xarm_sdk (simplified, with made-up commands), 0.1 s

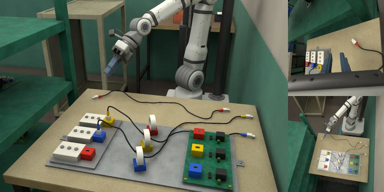R 409 -294 123, 59 -44 -68, -78 -9 -62, 20. Base. Camera 1337 72 519, -87 -21 -45, -23 97 0
arm.set_servo_cartesian([408.6, -294.1, 123.3, -137.5, -23.3, -103.3])
arm.set_gripper_position(155)
base.move(0.0, 0.0, 0.0)

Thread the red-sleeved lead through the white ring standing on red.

arm.set_servo_cartesian([389.9, -296.9, 110.9, -144.0, -30.3, -95.9])
base.move(-0.1, 0.0, 0.0)
